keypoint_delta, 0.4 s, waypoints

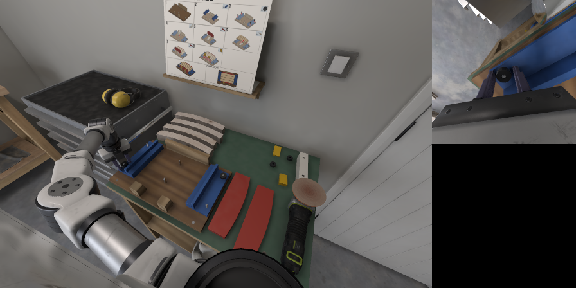R -424 621 487, 0 100 0, 75 0 67, 38. Base. Head 22 45. Camera 663, 0 71 71, 100 0 0

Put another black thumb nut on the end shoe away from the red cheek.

R516449501 B500500500 E500500
